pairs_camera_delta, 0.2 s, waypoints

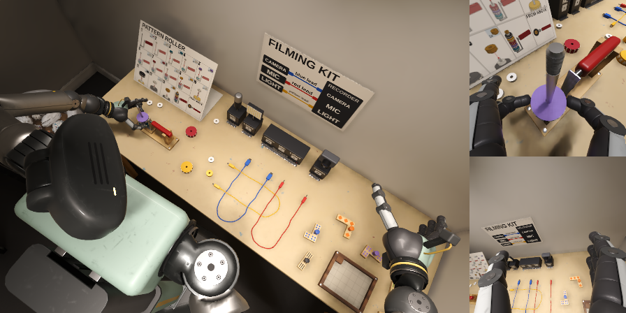R 378 115 641, 38 -60 70, 84 54 2, 126, tips 0 -75 145, 23 74 147, 0 74 147, -23 74 147. L -412 -177 1304, 70 13 70, 18 92 -35, 51, tips 0 36 134, 23 -80 144, 0 -32 132, -23 -84 143. Base. Camera 1217, 4 -39 -92

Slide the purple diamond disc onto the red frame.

R: rotation rx=+0.1 ry=+0.0 rz=+0.0 | L: position x=+0 y=+1 z=+2 rotation rx=+0.0 ry=-0.2 rz=+0.0 grip=+1 thumb thumb_x=+0 thumb_y=+1 thumb_z=+2 index index_x=+0 index_y=+0 index_z=+0 middle middle_x=+0 middle_y=-1 middle_z=+2 ring ring_x=+0 ring_y=+0 ring_z=+1 | base forward=+0 left=+0 turn_left=+0.0
